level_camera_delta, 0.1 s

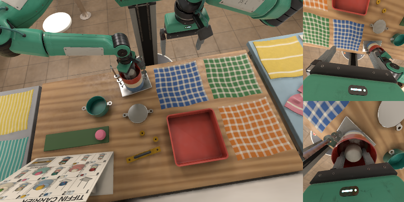R -154 641 410, -1 100 0, -36 0 -93, 54. L 76 385 339, 0 100 0, -99 0 -14, 110. Base. Camera 763, -6 93 36, 100 6 0

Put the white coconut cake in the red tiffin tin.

R500500500500500500515 L500500500 B500500500
